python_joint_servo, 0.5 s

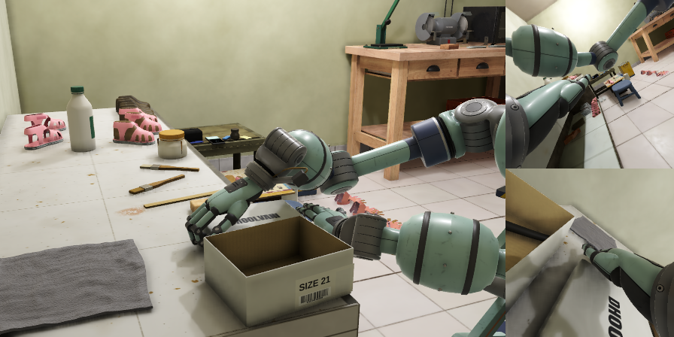R joints 60 40 -38 87 32 -83 40, 694 -343 643, 14 -4 -99, 95 -27 15, 0, tips 65 96 80, 24 80 105, 5 84 111, -14 78 106. L joints 72 -10 -75 52 124 -57 -65, 470 -286 594, -23 -44 -87, 25 83 -49, 28, tips 55 -104 74, 26 -141 100, 4 -153 102, -18 -145 97. Torso joints 19. Camera 1169 377 1070, -58 -76 -30, -80 60 0
right.servo_j([1.047, 0.703, -0.656, 1.523, 0.553, -1.444, 0.690])
right.gripper.move(0.000)
right.move_thumb(0.065, 0.096, 0.080)
right.move_index(0.024, 0.080, 0.105)
right.move_middle(0.005, 0.084, 0.111)
right.move_ring(-0.014, 0.078, 0.106)
left.servo_j([1.257, -0.176, -1.300, 0.912, 2.161, -0.998, -1.130])
left.gripper.move(0.028)
left.move_thumb(0.055, -0.104, 0.074)
left.move_index(0.026, -0.141, 0.100)
left.move_middle(0.004, -0.153, 0.102)
left.move_ring(-0.018, -0.145, 0.097)
torso.move(0.019)

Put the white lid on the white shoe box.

right.servo_j([1.027, 0.722, -0.648, 1.582, 0.561, -1.475, 0.713])
right.move_index(0.023, 0.080, 0.105)
left.servo_j([1.294, -0.227, -1.333, 0.779, 2.251, -1.034, -1.216])
left.gripper.move(0.029)
left.move_thumb(0.055, -0.103, 0.075)
left.move_index(0.027, -0.144, 0.096)
